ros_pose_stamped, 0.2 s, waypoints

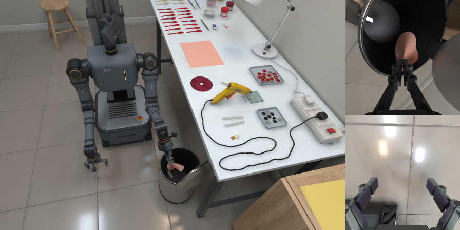R 423 -217 129, 0 0 -100, 0 -100 0, 106. L 605 244 383, 48 17 -86, 62 63 47, 1. Camera 1167 63 1530, -61 18 -77, 23 97 5
right_pose: {position: {x: 0.4226, y: -0.2169, z: 0.1287}, orientation: {x: 1.000, y: 0.000, z: -0.001, w: 0.001}}
right_gripper: {position: 0.1060}
left_pose: {position: {x: 0.6045, y: 0.2435, z: 0.3835}, orientation: {x: 0.391, y: 0.882, z: 0.181, w: 0.189}}
left_gripper: {position: 0.0013}

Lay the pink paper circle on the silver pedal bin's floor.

right_pose: {position: {x: 0.4220, y: -0.2162, z: 0.1063}, orientation: {x: 1.000, y: 0.000, z: -0.001, w: 0.001}}
left_pose: {position: {x: 0.6051, y: 0.2434, z: 0.3614}, orientation: {x: 0.391, y: 0.883, z: 0.181, w: 0.189}}
left_gripper: {position: 0.0000}
